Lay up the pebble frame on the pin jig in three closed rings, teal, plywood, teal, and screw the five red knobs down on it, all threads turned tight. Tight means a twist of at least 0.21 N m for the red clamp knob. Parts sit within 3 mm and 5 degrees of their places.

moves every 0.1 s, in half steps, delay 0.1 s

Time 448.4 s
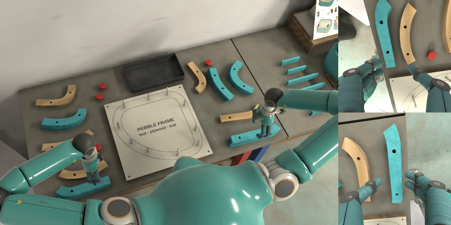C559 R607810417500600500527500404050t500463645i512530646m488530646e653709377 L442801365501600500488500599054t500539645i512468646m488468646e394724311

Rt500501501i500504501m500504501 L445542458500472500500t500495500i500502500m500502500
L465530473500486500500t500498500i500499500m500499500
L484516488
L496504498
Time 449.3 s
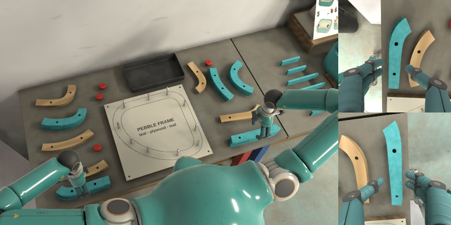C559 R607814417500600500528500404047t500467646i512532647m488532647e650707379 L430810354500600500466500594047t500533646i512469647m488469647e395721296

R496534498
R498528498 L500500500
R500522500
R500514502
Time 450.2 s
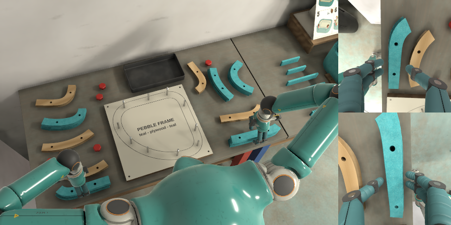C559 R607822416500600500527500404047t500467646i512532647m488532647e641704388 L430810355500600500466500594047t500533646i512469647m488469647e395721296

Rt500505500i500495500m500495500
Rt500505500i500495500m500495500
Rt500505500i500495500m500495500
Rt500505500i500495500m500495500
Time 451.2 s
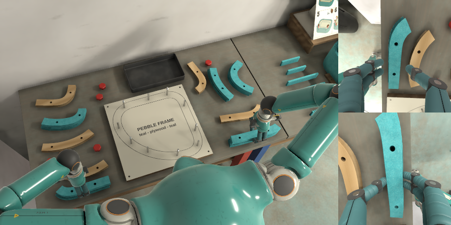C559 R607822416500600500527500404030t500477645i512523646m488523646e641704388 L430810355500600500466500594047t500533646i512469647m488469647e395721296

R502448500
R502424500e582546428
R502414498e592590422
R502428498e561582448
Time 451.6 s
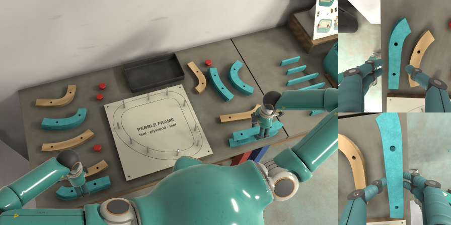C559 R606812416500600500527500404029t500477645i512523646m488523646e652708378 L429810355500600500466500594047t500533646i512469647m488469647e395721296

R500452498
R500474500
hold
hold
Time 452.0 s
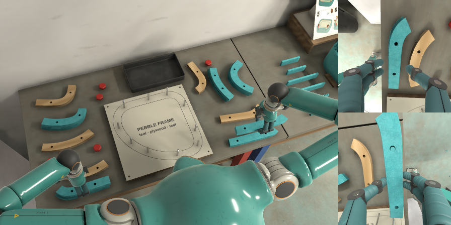C559 R606800416500600500528500404029t500477645i512523646m488523646e661721370 L430810355500600500466500594047t500533646i512469647m488469647e395721296

hold
hold
R500498502e504516500
Re508532498
R502500500e508536496
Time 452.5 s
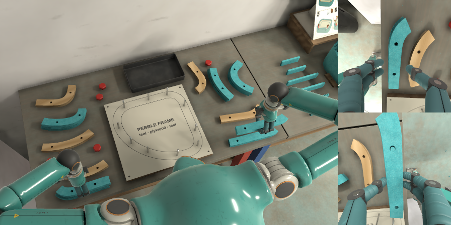C559 R606800416500600500528500404029t500477645i512523646m488523646e662723370 L430810355500600500466500594047t500533646i512469647m488469647e395721296

R502500498500502498500e510542496
R498498500500500498500e506544502
R480498507500486500500e497524520
R464502513500474500500e485506540
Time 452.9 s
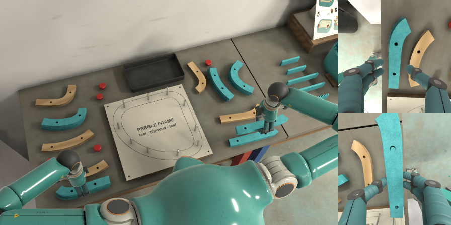C559 R606800416500600500528500404029t500477645i512523646m488523646e663732370 L430810355500600500466500594047t500533646i512469647m488469647e395721296

R454498517500468500500e479524547 Le498502500
R447498519500466500500e479552549
R445498521502464500500
R435502524500456500500
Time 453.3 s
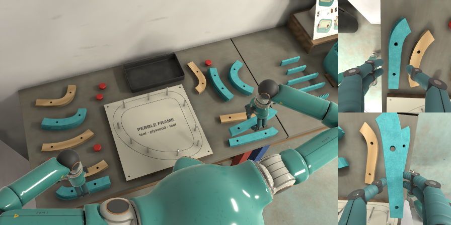C559 R596800420500600500549500413029t500477645i512523646m488523646e659738379 L429810355500600500466500594047t500533646i512469647m488469647e395721296

R415500530498444502500
R405498533500436500500
R403500533500436500500e422528578
R405500533500436502500e422508572
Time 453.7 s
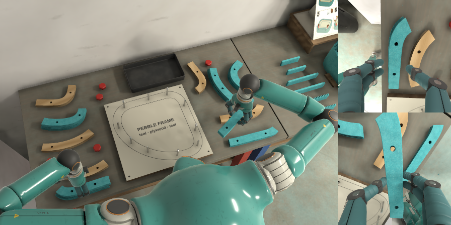C559 R581800425500600500576500435029t500477645i512523646m488523646e646752395 L430810355500600500466500594047t500533646i512469647m488469647e395721296

R405498533500436502500e420500566
R405500531500436500500e416504558
R405498533502436502500e417492552
R409504532500438502500e419488544
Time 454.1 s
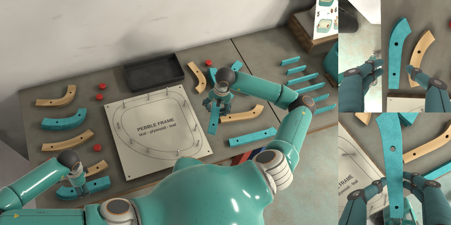C559 R557800433501600500599499486029t500477645i512523646m488523646e628754410 L430810355500600500466500594047t500533646i512469647m488469647e395721296

R415504530500442502500
R433504522502456502500
R458514513500474500500
R478510507500488500500
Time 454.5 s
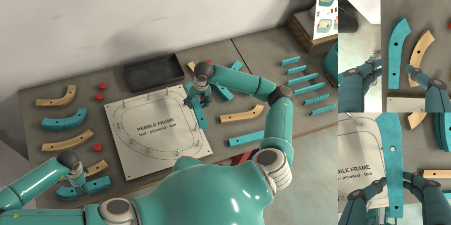C559 R539801438500600500596500528029t500477645i512523646m488523646e611753418 L429810355500600500466500594047t500533646i512469647m488469647e395721296

hold
R500498500502500502500
hold
hold
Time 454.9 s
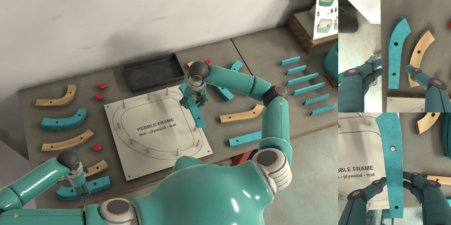C559 R536803439500600500594500533029t500477645i512523646m488523646e608753419 L430810355500600500466500594047t500533646i512469647m488469647e395721296

R496504498500500500500 L500518500500498500500
R494510496500498500500 L498536500
R492512494 L498540500
R492508492500498500500 L500534500
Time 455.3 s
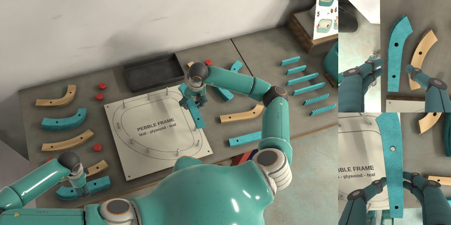C559 R536804439500600500594500534029t500477645i512523646m488523646e608754418 L429814355500600500465500594047t500533646i512469647m488469647e394723297

R494508494 L502528498
R498508498 L502522498
L500512500
L500504500
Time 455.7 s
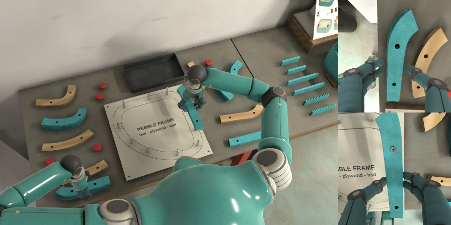C559 R534806438500600500594500534029t500477645i512523646m488523646e607755418 L429821354500600500465500594047t500533646i512469647m488469647e394727299

hold
L500500500
Lt500496500i500504500m500504500
R502502500 Lt500495500i500505500m500505500
R502504498 Lt500495500i500505500m500505500
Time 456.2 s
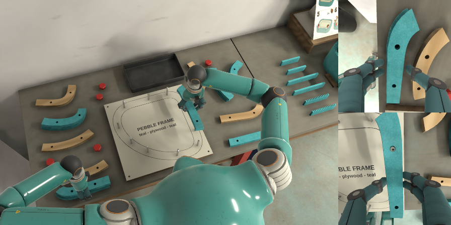C559 R535806438500600500594500534029t500477645i512523646m488523646e607755418 L429821355500600500465500594044t500531646i512470647m488470647e394727300

R500512498 Lt500495500i500505500m500505500
R500518500 Lt500495500i500505500m500505500
R500520500 Lt500495500i500505500m500505500
R500522500 Lt500501500i500505500m500505500
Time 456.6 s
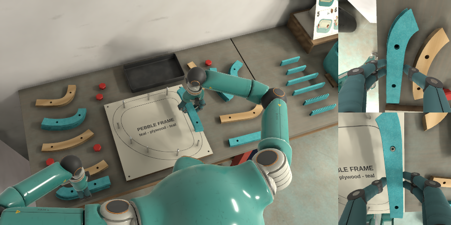C559 R535809438500600500594500534029t500477645i512523646m488523646e608756418 L429821355500600500465500594032t500525646i512476647m488476647e394727300

R500528500t500512497 Lt500497499i500502499m500502499
R500536500 Lt500492497i500505498m500505498
R500540500 Lt500486496i500507498m500507498
R500538500 Lt500485496i500509498m500509498
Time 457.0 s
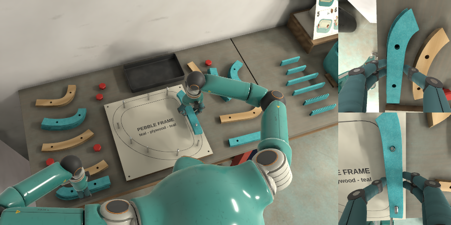C559 R535816438500600500594500534029t500477646i512523646m488523646e608759417 L429821355500600500465500594030t500525645i512477646m488477646e394727300

R500528500
R500518500 Li500510497m500510497
R500510500 Lt500488496
R500506500
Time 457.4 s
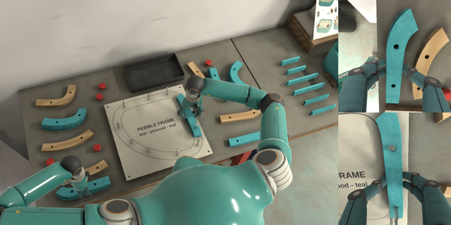C559 R535822438500600500594500534029t500477646i512523646m488523646e607762416 L429821355500600500465500594029t500523645i512477647m488477647e394727300

hold
hold
R500502500t500506498i500495499m500495499 L500474502
Rt500499500i500499500m500499500 L502446504500506500500
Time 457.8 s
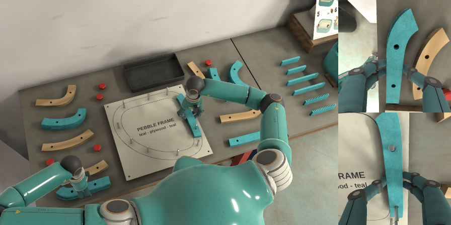C559 R535822438500600500594500534029t500477646i512523646m488523646e607763416 L429821354500600500465500594029t500523645i512477646m488477646e394727300

R502500500t500498500i500501500m500501500 L510434514500528500500
R500496500t500497500i500503500m500503500 L521434529500552500500e504480518
R500480500t500497500i500504500m500504500 L533444543500562500500e503494546
R502460504t500493500i500508500m500508500 L543456555500566500500
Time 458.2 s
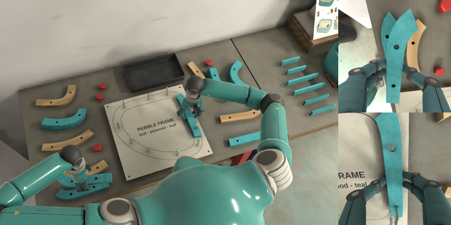C559 R535821437500600500594500534034t500474646i512525647m488525647e607762416 L433806359500600501491499600029t500523645i512477646m488477646e394722300

R520444517500496500500m500506500 L548470561500566500500
R539436535500494500500 L550476563500566500500
R559452554498492500500 L552484565500566500500
R574474564498490500500 L552490567500566500500
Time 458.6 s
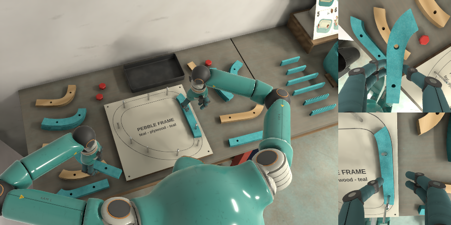C559 R541809443500600500593500537047t500467646i512532647m488531647e611756417 L443800373500600500541500591029t500523645i512477646m488477646e395726316

R580490570500490500500 L552494567502566500500
R580498570500492500500 L554496568502566500500e530514587
R572502564500492500500 L552498567502566500500e536510585
R564506558500492500500 L552498567500566500500
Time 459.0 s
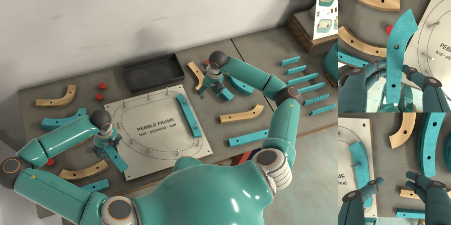C559 R558808459500600499590501544048t500467646i512532647m488532647e619751415 L455799388500600500581500559029t500523645i512477646m488477646e400730335

R545510541 L552498565502566500500
R525516523502498498500 L552500565502566500500
R510512508 L552500565502566500500
L552500567502566500500
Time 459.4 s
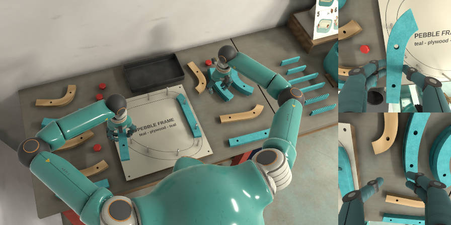C559 R566810467500600500588500547048t500467646i512532647m488532647e621751415 L466799403500600500599500512029t500523645i512477646m488477646e409733352

R500500500 L552500567502566500500
L552500565502566500500
L552500567502566500500
L552502567502566500500
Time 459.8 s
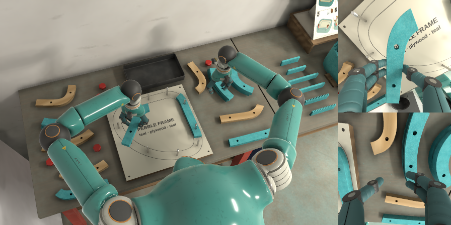C559 R566810467501600500588499547048t500467646i512532647m488532647e621751415 L478799418500600500593500463029t500523645i512477646m488477646e422735366

L552500567502566500500
L552500565502566500500
L550502563502564502500
L546504557502558502500
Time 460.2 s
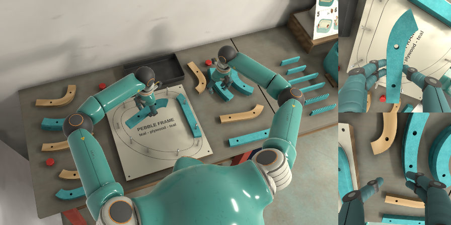C559 R566810467501600500588499547048t500467646i512532647m488532647e621751415 L490799433500600500563500422029t500523645i512477646m488477646e438737376

L535506543502540500500
L521510529500520500500
L510508514500508500500
hold
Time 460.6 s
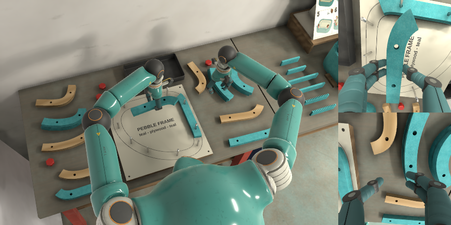C559 R566810467501600500588499547048t500467646i512532647m488532647e621751415 L496801441500600499542499409029t500523645i512477646m488477646e451738382

L500498500502500500500
hold
hold
B501500499
B510501495
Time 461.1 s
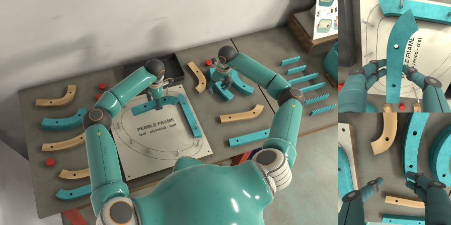C559 R566810467500600500588500547048t500467646i512532647m488532647e621751415 L496801441500600500541500409029t500523645i512477646m488477646e452738382

B524501487
B538501480
B544502476
B541502478
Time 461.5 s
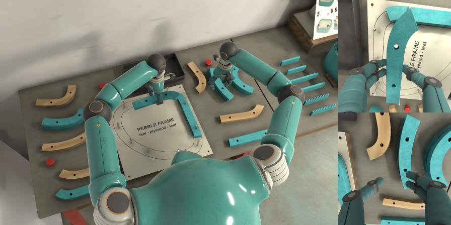C559 R568810473500600501590499544048t500467646i512532647m488532647e621751420 L498800451500600501538501407029t500523645i512477646m488477646e451738393

B529501484
L502494492 B512500493
hold
hold
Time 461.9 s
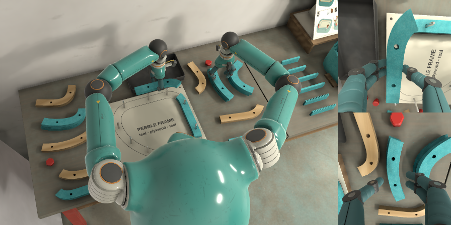C559 R571811485501600500592500539048t500467646i512532647m488532647e621751428 L499801466500600500533500406029t500523645i512477646m488477646e450738410

hold
hold
hold
hold
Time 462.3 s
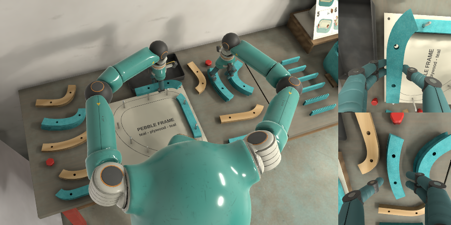C559 R571810484500600500592500539048t500467646i512532647m488532647e622751427 L500801465500600500533500406029t500523645i512477646m488477646e450738409

hold
R498522500 L498510500
R496542502500498500500 L498520502
R496544502 L498518502
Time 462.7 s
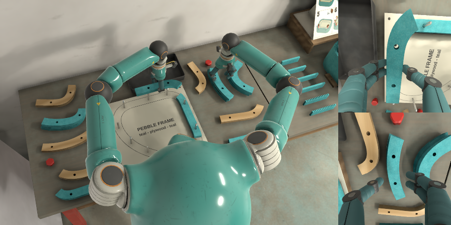C559 R571812484500600500592499539048t500467646i512532647m488532647e621751427 L499801465500600500533500406029t500523645i512477646m488477646e450738409

R498536502500498500500 L500508500
R500532500
R500526498
R498514500
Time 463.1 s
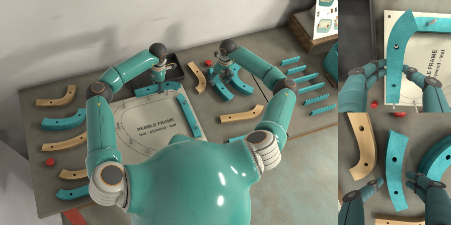C559 R571821484501600500591500540048t500467646i512532647m488532647e620755427 L499804465500600500533500406029t500523645i512477646m488477646e450740409

hold
hold
hold
Rt500506500i500495500m500495500 L500502502500502500500
L500504502
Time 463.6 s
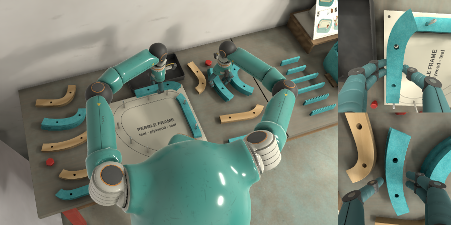C559 R570822484500600500591500540048t500467646i512532647m488532647e619756427 L499804465500600500533500406029t500523645i512477646m488477646e450740409

Rt500506500i500495500m500495500 L500512500
Rt500506500i500495500m500495500 L500518500
Rt500506500i500495500m500495500 L500522500
Rt500506500i500495500m500495500 L500522500
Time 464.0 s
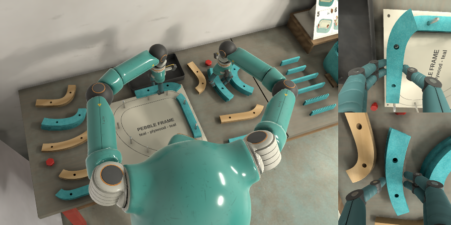C559 R570822484500600500591500540035t500474646i512527647m488526647e619756427 L499807465500600500533500405029t500523645i512477646m488477646e451741409

Rt500502500i500499500m500499500 L500528500
Rt500506498i500496499m500496499 L500536500
Rt500511495i500492497m500492497 L500538500
Rt500515495i500489497m500489497 L500536500
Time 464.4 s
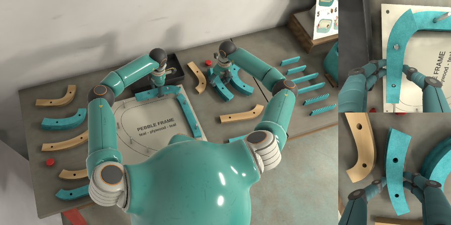C559 R570822484500600500591500540032t500476646i512525647m488524647e619756427 L499813465500600500533500406029t500523645i512477646m488477646e452745409

Rt500514495 L500530500
Ri500489497m500489497 L500520500
L500510500
L500506500
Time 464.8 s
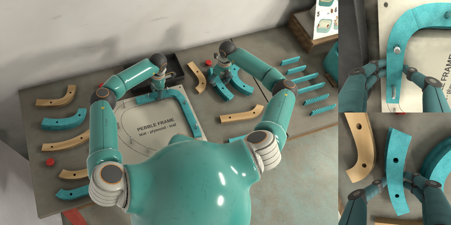C559 R571822484500600500591500540030t500477645i512524647m488524647e619756427 L499820465500600500533500405029t500523645i512477646m488477646e453748409

hold
hold
hold
R500474500 L500500500t500494498i500505498m500505498
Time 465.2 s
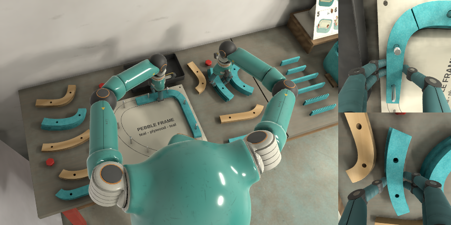C559 R571822484500600500591500540030t500477645i512524647m488524647e619756427 L499821465500600500533500405029t500523645i512477646m488477646e453749408

R496448496500498500500 Lt500501500i500501500m500501500
R480428483500494500500 L500498500t500501500i500498500m500498500
R463426465500488500500 L500494500t500502500i500497500m500497500
R445440450500484500500 L500476498t500503500i500496500m500496500
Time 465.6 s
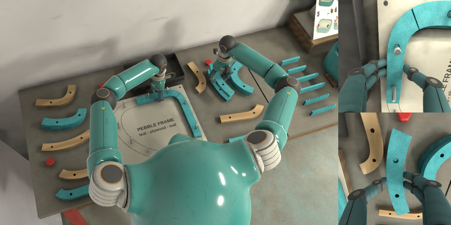C559 R568811482500600500590500543030t500477645i512524647m488524647e621752428 L499821465500600500533500405033t500525646i512476647m488476647e453749408

R434458438500484500500 L492456496t500508500i500493500m500493500
R428472434500484500500 L464450489t500507500
R426482432498484500500 L435452478
R424490430498486500500 L417466470
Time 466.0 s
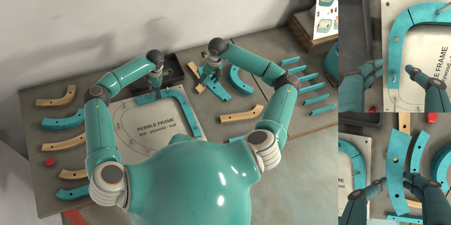C559 R553802468500600501584499554030t500477645i512524647m488524647e619749429 L494811463500600500533501405046t500532646i512469647m488469647e448744408

R422494430498486500500 L409480465
R424498430498484500500 L407488465498498500500
R424500430500484500500 L407492465
R424500430500484500500 L407496465
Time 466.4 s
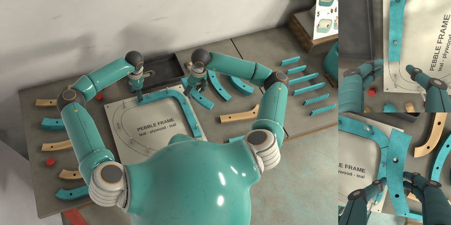C559 R537801452500600500577499564030t500477645i512524647m488524647e611751433 L474807456500600500533500406048t500533646i512468647m488468647e428740401

R424502430498484500500e437502518 L407498465
R424500432498484500500e433490518 L405498465
R424500432500486500500e428496516 L405498465500498500500
R424500430500486500500 L407500465
